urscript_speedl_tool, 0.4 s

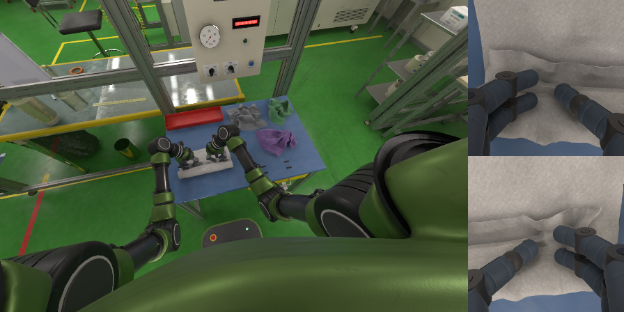R -92 794 398, 0 100 0, 97 0 23, 13, tips 0 -16 145, 12 15 147, -12 15 147. L -239 795 362, 0 100 0, 97 0 23, 14, tips 0 16 146, 12 -15 147, -12 -15 146. Base. Camera 1634, 0 88 47, 100 0 0

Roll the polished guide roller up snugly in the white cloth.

speedl(in_tool([-0.002, 0.001, -0.001, 0.00, 0.00, 0.00]), a=5) # right
rq_move(226) # right
set_thumb([0.000, 0.000, 0.000]) # right
set_index([0.000, 0.000, 0.000]) # right
set_middle([0.000, 0.000, 0.000]) # right
speedl(in_tool([0.000, 0.000, 0.000, 0.00, 0.00, 0.00]), a=5) # left
rq_move(225) # left
set_thumb([0.000, 0.000, 0.000]) # left
set_index([0.000, 0.000, 0.000]) # left
set_middle([0.000, -0.004, 0.000]) # left
set_base([0.000, 0.000, 0.000])
